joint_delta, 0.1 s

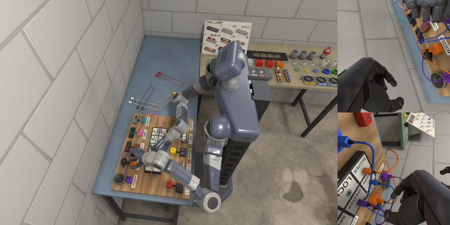R joints -11 43 -73 97 -4 -71 -6, 409 188 132, 74 -9 -67, 12 99 0, 13, tips 15 27 125, 15 67 126, 6 44 74, -10 40 66, -21 39 60. L joints 83 61 -65 114 72 -71 -64, 490 335 254, 61 33 -72, -41 91 7, 13, tips 15 -27 124, 15 -66 125, 6 -44 74, -10 -40 66, -21 -39 59. Torso joints 648. Base. Camera 244 777 1289, 7 -61 -79, -99 -12 0

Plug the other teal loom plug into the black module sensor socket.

R482529511490567526456501t500500500i500500500m500500500r500500500l500500500 L543457492519452538504499t500500500i500500500m500500500r500500499l500500500 B500500500
